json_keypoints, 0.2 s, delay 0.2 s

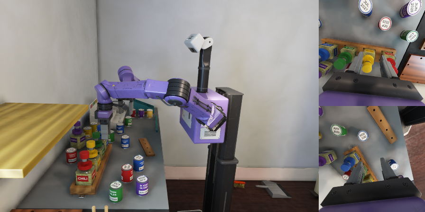R 475 -21 255, 0 0 -100, -93 37 0, 50. L 567 204 213, 0 0 -100, 13 99 0, 50. Base. Camera 476 1222 627, -15 -95 -26, -99 14 4
{"right": {"points": [475.3, -21.1, 374.7, 507.4, -33.9, 254.6, 442.7, -8.2, 254.8]}, "left": {"points": [567.0, 204.0, 333.5, 571.3, 238.2, 213.4, 562.3, 169.0, 213.6]}, "base": [0.0, 0.0, 0.000]}

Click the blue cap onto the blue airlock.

{"done": true}
